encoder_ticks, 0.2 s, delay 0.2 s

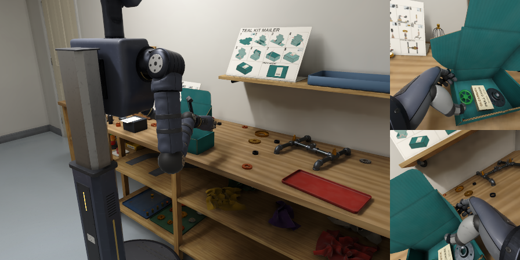R joints -14 12 -22 122 -24 -42 104, 485 -105 935, 63 62 -47, 70 -71 0, 64, tips 15 8 125, 21 88 125, 4 86 125, -13 86 121, -27 88 109. L joints 17 48 -49 108 34 -30 71, 485 116 874, 3 -68 -73, -100 -6 1, 62, tips 17 -8 124, 22 -85 125, 3 -85 125, -13 -86 122, -27 -88 109. Torso joints 775. Base. Camera -676 -865 1381, 77 54 -33, 57 -82 -1
1889,2179,1801,3433,1771,1569,3226,64,15,8,125,21,88,125,4,86,125,-13,86,121,-27,88,109,2246,2599,1493,3281,2433,1706,2856,62,17,-8,124,22,-85,125,3,-85,125,-13,-86,122,-27,-88,109,775,0,0,2048

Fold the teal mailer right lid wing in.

2033,2171,1652,3334,1673,1480,3364,61,15,8,125,21,84,125,4,85,125,-13,86,121,-28,88,109,2253,2596,1483,3271,2443,1701,2848,62,10,-8,124,19,-86,126,4,-85,125,-13,-86,122,-28,-88,110,774,0,0,2048
